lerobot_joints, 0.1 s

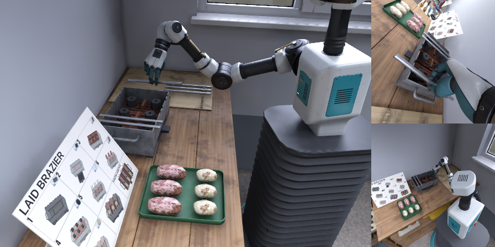R joints 62 24 82 56 -111 -53, 614 -303 982, 16 -3 -99, 40 92 4, 6, tips 15 36 124, 24 56 126, 6 58 125, -10 42 56, -22 42 51. Torso joints 256. Base. Camera 638 867 1561, -12 -82 -57, -99 12 3
{"j1.pos": 62.0, "j2.pos": 23.6, "j3.pos": 81.5, "j4.pos": 56.1, "j5.pos": -110.6, "j6.pos": -52.7, "grip.pos": 7, "thumb_x.pos": 14.8, "thumb_y.pos": 35.9, "thumb_z.pos": 124.1, "index_x.pos": 24.3, "index_y.pos": 56.1, "index_z.pos": 125.6, "middle_x.pos": 5.8, "middle_y.pos": 58.4, "middle_z.pos": 125.0, "ring_x.pos": -9.7, "ring_y.pos": 42.0, "ring_z.pos": 56.1, "little_x.pos": -21.9, "little_y.pos": 41.7, "little_z.pos": 50.6, "t1.pos": 256.1, "forward.pos": 0.0, "left.pos": 0.0, "turn_left.pos": 0.0}

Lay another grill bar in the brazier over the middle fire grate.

{"j1.pos": 67.0, "j2.pos": 13.7, "j3.pos": 74.4, "j4.pos": 45.8, "j5.pos": -110.8, "j6.pos": -56.2, "grip.pos": 0, "thumb_x.pos": 16.6, "thumb_y.pos": 48.9, "thumb_z.pos": 119.6, "index_x.pos": 22.9, "index_y.pos": 48.9, "index_z.pos": 123.6, "middle_x.pos": 5.5, "middle_y.pos": 52.9, "middle_z.pos": 122.7, "ring_x.pos": -9.8, "ring_y.pos": 41.4, "ring_z.pos": 56.5, "little_x.pos": -21.2, "little_y.pos": 40.9, "little_z.pos": 51.0, "t1.pos": 256.1, "forward.pos": -0.1, "left.pos": -0.2, "turn_left.pos": 0.0}
